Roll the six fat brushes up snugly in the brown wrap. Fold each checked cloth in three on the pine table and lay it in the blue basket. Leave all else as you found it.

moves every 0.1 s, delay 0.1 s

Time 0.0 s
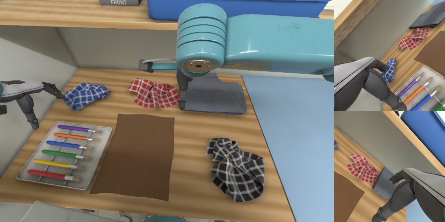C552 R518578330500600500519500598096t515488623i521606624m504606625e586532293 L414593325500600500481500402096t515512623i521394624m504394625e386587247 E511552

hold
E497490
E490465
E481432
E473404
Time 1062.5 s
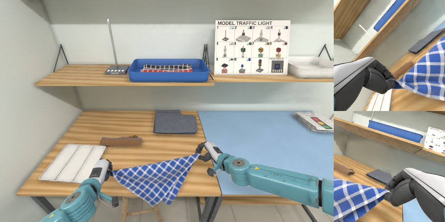C534 R542644371456582536500459591001t516542622i521556623m504560624e606584283 L444645348495587550509550414000t515457623i521446625m504447624e405609245 E500534

R499512513503500500500 L500512508503500501500
R499512513503500500500 L500513508503500501500e507504503
R499512512503500500500 L500513508503500500500
R499513512503500500500 L500512507502500500500
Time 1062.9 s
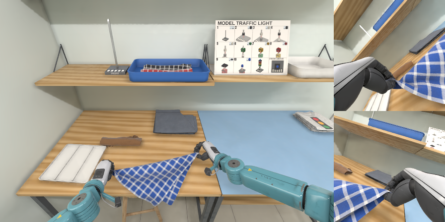C534 R542649376456581540499456590001t516542622i521556623m504560624e599592282 L444650352494584554509554416000t515457623i521446625m504447624e409611246 E500534

R499513511503500500500 L500513506502500500500
R499512510 L500512506
R499511510502501500500 L500512505501500500500
R500512510 L499512505
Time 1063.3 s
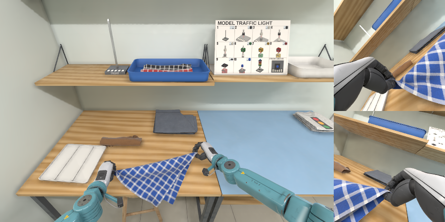C534 R541654381456579542499453588001t516542622i521556623m504560624e587601279 L444655355494583556509556418000t515457623i521446625m504447624e413613247 E500534

R502516508 L500513504
R503515509500501499500 L500512504
R501513508500501500500 L500512504
R499510506 L500509503
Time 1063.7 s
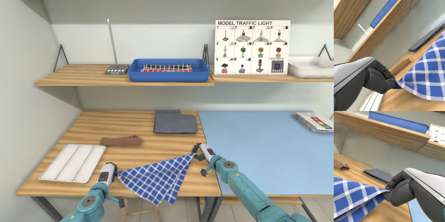C534 R541661385456579543500452588001t516542622i521556623m504560624e570603281 L444662357494583556509556418000t515457623i521446625m504447624e417614248 E500534

R498507504 L500506502
R499503503 L500504501
hold
hold
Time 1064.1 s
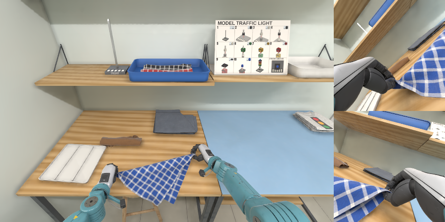C534 R541664386456579543500452588001t516542622i521556623m504560624e566600285 L444664358494583556509556418000t515457623i521446625m504447624e418614248 E500534

hold
hold
hold
hold
R501500500
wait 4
E500511
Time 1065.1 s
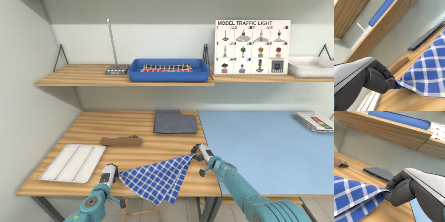C534 R541664386457579543500452588001t516542622i521556623m504560624e567600285 L444664357494583556509556418000t515457623i521446625m504447624e418614248 E500534

E500532
E500552
E500556
E500540
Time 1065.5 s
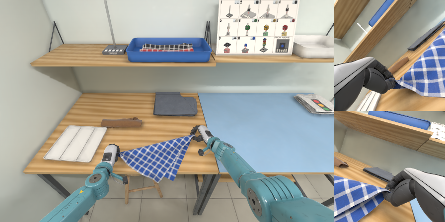C544 R541660387457579543500452588001t516542622i521556623m504560624e567597286 L444660359494583556509556418000t515457623i521446625m504447624e418611250 E500544

hold
hold
hold
hold
